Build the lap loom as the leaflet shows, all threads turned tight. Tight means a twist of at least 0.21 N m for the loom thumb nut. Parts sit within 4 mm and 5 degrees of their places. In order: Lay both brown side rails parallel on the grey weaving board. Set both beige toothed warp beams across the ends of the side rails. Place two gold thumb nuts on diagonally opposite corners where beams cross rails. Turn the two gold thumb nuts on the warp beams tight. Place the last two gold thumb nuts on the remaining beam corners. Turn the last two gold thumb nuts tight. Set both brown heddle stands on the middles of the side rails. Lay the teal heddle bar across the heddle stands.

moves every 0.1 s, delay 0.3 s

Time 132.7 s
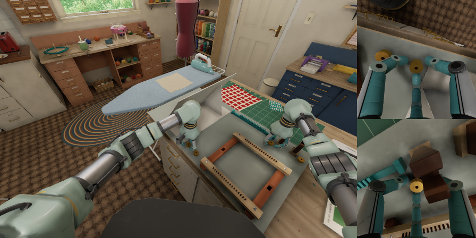C545 R624654364500600500472500404034t500476647i522513647m478513647e606592295 L513654362500600500401500511035t500526646i522487647m478488647e455601321 E507544

Ri495497500m505497500 Lt500495500i498501500m505503500
Rt500503498i497498498m504498498 Lt500499500i498501499m502501499
Rt500506497i493496496m508496496 Lt500497498i493504497m507504497
Rt500510495i489494493m511493493 Lt500494496i489507494m510506494
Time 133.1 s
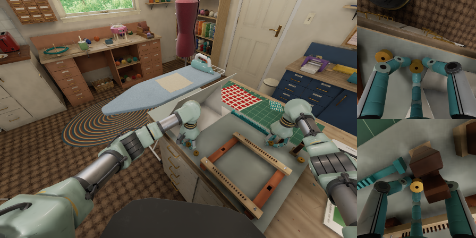C545 R624654364500600500472500404024t500481648i518511647m482510648e606592295 L513654362500600500401500511026t500521647i518490647m482490647e455601321 E507544

R498496498i488493494m512493494 L499497498t500492496i487507494m512507494
R498489498 L499489498m512506494
R498481496i489494495 L499479497501499500500i489506495m511505495
R497472490500499500500 L503471492501495500500t500492497
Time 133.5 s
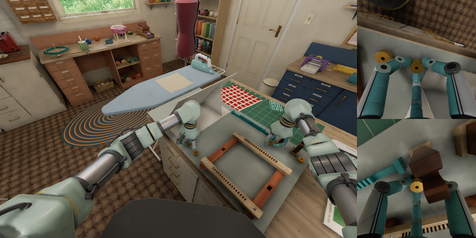C545 R624654364500600500472500404022t500482647i517510646m483509647e606592295 L513654362500600500401500511023t500521646i517490647m483491646e455601321 E507544

R496469481500497500500 L507470485500490500500i490507495
R494471467500494500500 L513474478500484499500
R493476455499492500500 L516480473500480500500e507493503
R492480446499491500500 L518484470500478500500
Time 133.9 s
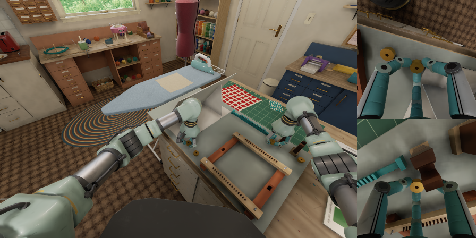C545 R623648363500600500473500404022t500482647i517510646m483509647e610592292 L514647360500600500400500507023t500520646i516490646m483491646e454597323 E507544

R492481444499491500500 L519486469500478500500
R491482444499490500500 L518485470500477500500
R491483447499491501500 L518486469500477499500
R492488453499492501500 L518486470499477499500
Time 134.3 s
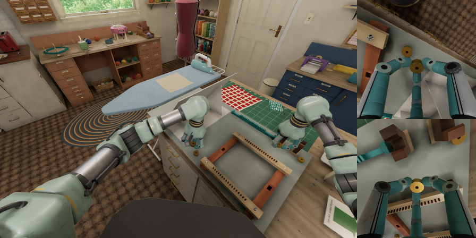C545 R621640348501600500482500402022t500482647i517510646m483509647e622594276 L520641351500600501401500483023t500520646i517490646m483491646e456594324 E507544

R493494461499493501500 L518487470499478499500
R495504474 L516490473500480500500
R497510486500495501500i490493495 L514495476500482500500
R498509495500482500500 L509504484500488500500e511504496
